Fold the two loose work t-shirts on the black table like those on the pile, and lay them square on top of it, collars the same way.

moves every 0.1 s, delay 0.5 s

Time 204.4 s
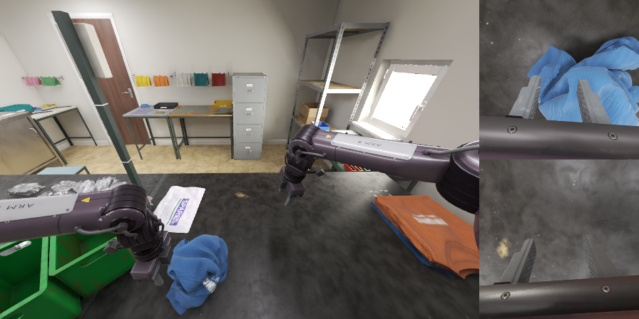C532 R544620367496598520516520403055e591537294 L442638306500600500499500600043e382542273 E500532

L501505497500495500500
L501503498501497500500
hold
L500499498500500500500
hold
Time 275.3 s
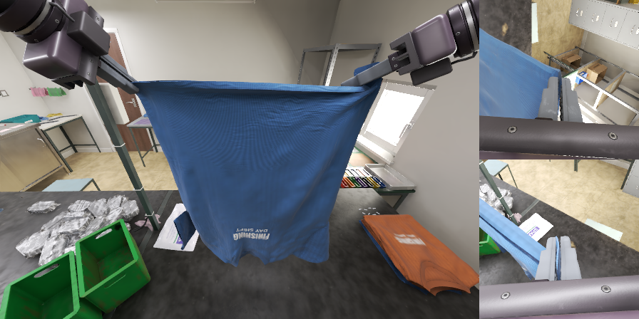C532 R551513338447558563576500564003e620523247 L447513337519566572495427568003e388509248 E500532

hold
hold
hold
hold
hold
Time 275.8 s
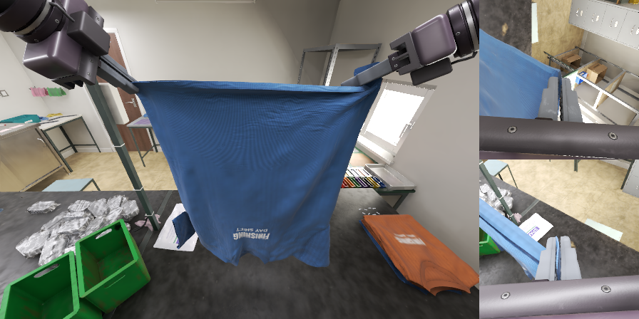C532 R551513338447557563576500564003e620523247 L447513337519566572495427568003e388509248 E500532

hold
hold
hold
hold
hold
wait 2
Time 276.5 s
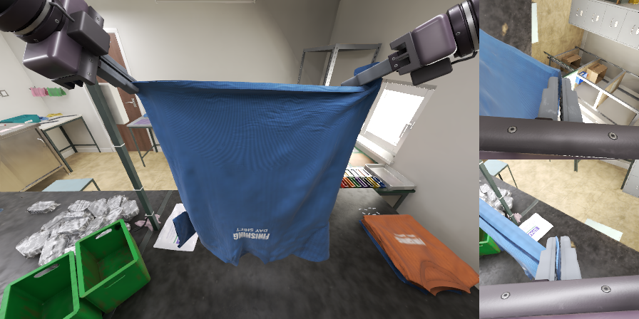C532 R551513338447557563576500564003e620523247 L447513337519566572495427568003e388509248 E500532

hold
R500499497 L500500502500500501500
R499499495500499500500 L501500506501501502500
R500499494500498500500 L502500509502502503500
R501499494499498499500 L502500511502502504500
R502499493499497499500 L502500513502503505500
